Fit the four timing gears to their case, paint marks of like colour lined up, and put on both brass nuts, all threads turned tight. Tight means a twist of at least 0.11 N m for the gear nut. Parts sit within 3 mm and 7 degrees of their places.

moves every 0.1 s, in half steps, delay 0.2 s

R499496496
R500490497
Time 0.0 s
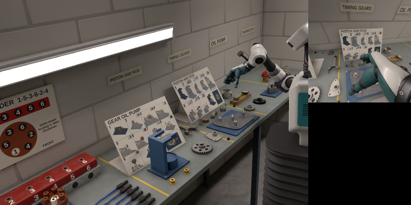C522 R600640656452586481472505596096t515488623i521606624m504606625r487607622l472604602e684649665

R500476497e510478499
R502460496e510462496
R500444494501500501500e506452495
R500444494e499456496
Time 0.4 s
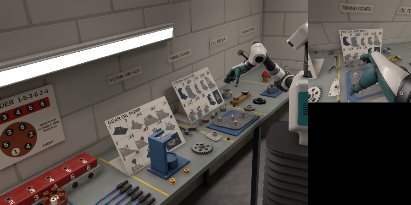C522 R600636656452586481472505596096t515488623i521606624m504606625r487607622l472604602e684646665

R499448496e499458496
R497454497e504460496
R497458497e509460495
R499456499e509458495
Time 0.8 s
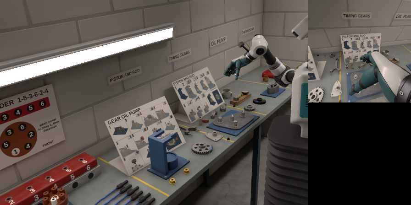C522 R600626655452586481472505596096t515488623i521606624m504606625r487607622l472604602e682638664

R499462499e510460496
R497472497e517464495
Re520474495
hold
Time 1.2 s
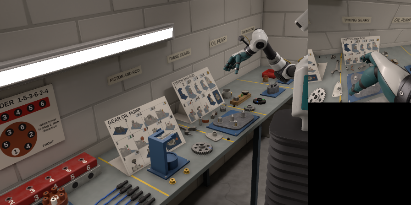C522 R600618656452586481472505596096t515488623i521606624m504606625r487607622l472604602e682631663

hold
hold
hold
hold
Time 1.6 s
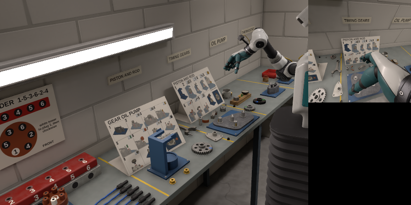C522 R600618656452586481472505596096t515488623i521606624m504606625r487607622l472604602e684630662

Rr500498500
Ri501500500m501500500r500475500l501490505
Ri502500500m502500500r501445484l504460505
Ri502500500r502442458l507438483
Rr502464448l506450456
